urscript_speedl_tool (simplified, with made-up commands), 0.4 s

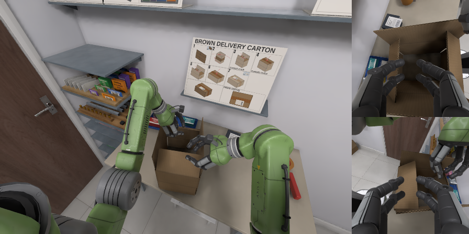R 63 457 294, -70 65 30, 17 -25 95, 24, tips 18 -20 147, 18 20 147, -18 20 146, -18 -20 147. L 14 483 437, 48 87 8, -17 18 -97, 24, tips 19 20 147, 18 -20 147, -18 -21 147, -18 21 147. Base. Camera 790, 0 68 73, 100 0 0

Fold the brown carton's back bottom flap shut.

right: speedl(in_tool([-0.108, 0.088, -0.094, 0.07, 0.50, 0.11]), a=5)
right: rq_move(205)
right: set_thumb([0.000, 0.000, 0.000])
right: set_index([0.000, 0.000, 0.000])
right: set_middle([0.000, 0.000, 0.000])
right: set_ring([0.000, 0.000, 0.000])
left: speedl(in_tool([0.009, 0.019, -0.041, 0.08, 0.24, 0.03]), a=5)
left: rq_move(205)
left: set_thumb([0.000, 0.000, 0.000])
left: set_index([0.000, 0.000, 0.000])
left: set_middle([0.000, 0.000, 0.000])
left: set_ring([0.000, 0.000, 0.000])
set_base([0.000, 0.000, 0.000])
